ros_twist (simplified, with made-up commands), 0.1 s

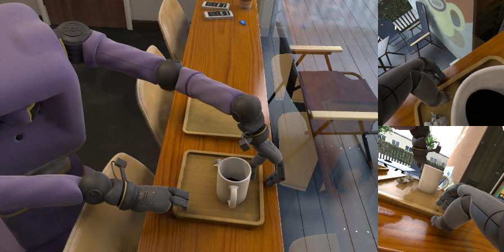R 683 225 22, 11 52 -84, 76 50 41, 27, tips 18 21 105, 26 63 107, 7 63 107. L 762 449 21, 0 -29 -96, -71 -67 20, 30, tips 16 -17 105, 26 -63 106, 7 -63 106. Camera 1066 -39 703, -58 46 -67, 63 78 0

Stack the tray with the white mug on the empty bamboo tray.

right_twist: {linear: {x: 0.001, y: 0.002, z: -0.003}, angular: {x: 0.00, y: 0.00, z: 0.00}}
right_gripper: {position: 0.031}
right_thumb: {thumb_x: 0.000, thumb_y: 0.000, thumb_z: 0.000}
right_index: {index_x: 0.000, index_y: 0.000, index_z: 0.000}
right_middle: {middle_x: 0.000, middle_y: 0.000, middle_z: 0.000}
left_twist: {linear: {x: -0.001, y: 0.001, z: -0.004}, angular: {x: 0.01, y: 0.01, z: 0.04}}
left_gripper: {position: 0.030}
left_thumb: {thumb_x: 0.000, thumb_y: 0.000, thumb_z: 0.000}
left_index: {index_x: 0.000, index_y: 0.000, index_z: 0.000}
left_middle: {middle_x: 0.000, middle_y: 0.000, middle_z: 0.000}
